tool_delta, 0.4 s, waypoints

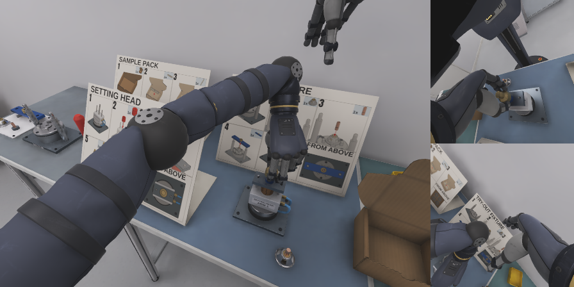R 205 120 439, 0 100 0, 6 0 100, 96, tips 15 -12 123, 21 106 124, 4 106 125, -13 107 122, -28 104 102. L 136 370 342, 0 100 0, 0 0 100, 23, tips 15 -27 124, 24 -65 126, 6 -65 125, -10 -41 64, -21 -39 58. Base. Camera 531, 0 64 77, 100 0 0

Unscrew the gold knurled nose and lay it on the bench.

R500500500 L500500500500500434485t502486496i499507498m500507497r500500496l501500496 B500500500
